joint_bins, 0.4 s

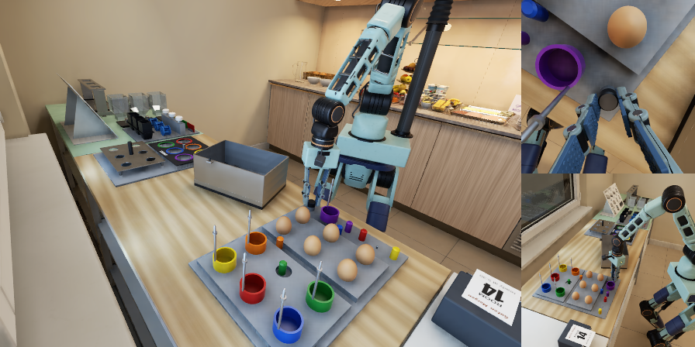R joints -5 32 -23 117 21 35 -59, 447 -106 48, 0 0 -100, 44 -90 0, 26. Torso joints 294. Base. Camera 1186 17 491, -83 -34 -45, -41 91 7

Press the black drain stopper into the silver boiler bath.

123 117 122 127 120 139 134 1 128 128 128 128
